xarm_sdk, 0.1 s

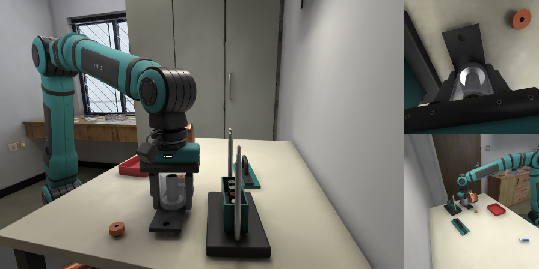R 759 -227 864, 0 0 -100, -95 -32 1, 55. Camera 961 -565 1090, -36 91 -22, 93 36 -2
arm.set_servo_cartesian([758.8, -227.0, 863.6, 179.7, -0.2, -71.1])
arm.set_gripper_position(428)

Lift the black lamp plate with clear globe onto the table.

arm.set_servo_cartesian([758.1, -226.5, 852.9, 179.7, -0.1, -71.1])
arm.set_gripper_position(352)
